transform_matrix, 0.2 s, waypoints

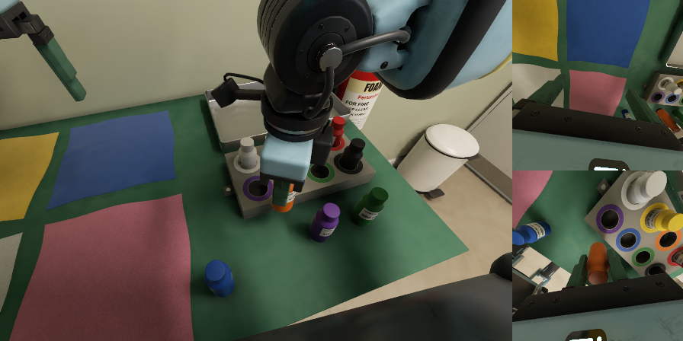R 395 -93 113, -1 0 -100, 90 -44 -1, 35. L 537 227 221, 0 0 -100, 0 -100 0, 110. Base. Head -12 52. Camera 221 -16 389, 60 -13 -79, -21 -98 0
right matrix: 0.443 0.896 -0.008 0.395 0.896 -0.443 0.001 -0.093 -0.003 -0.007 -1.000 0.113; gripper: 0.035
left matrix: 1.000 0.001 0.000 0.537 0.001 -1.000 0.000 0.227 0.000 0.000 -1.000 0.221; gripper: 0.110
base: 0.000 0.000 0.000
head: -0.210 0.906

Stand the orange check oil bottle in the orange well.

right matrix: 0.564 0.826 -0.008 0.424 0.826 -0.564 0.002 -0.124 -0.003 -0.007 -1.000 0.114; gripper: 0.024
